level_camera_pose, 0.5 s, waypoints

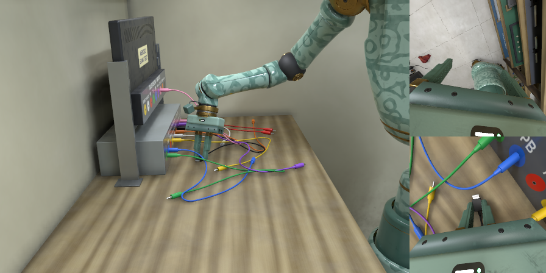R -33 435 1165, -18 93 -33, -88 0 47, 19. L 506 345 509, 0 100 0, -77 0 64, 110. Base. Camera 1230, -1 31 95, 100 5 0
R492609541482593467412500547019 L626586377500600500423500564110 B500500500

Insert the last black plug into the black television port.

R494605546480593468414499551000
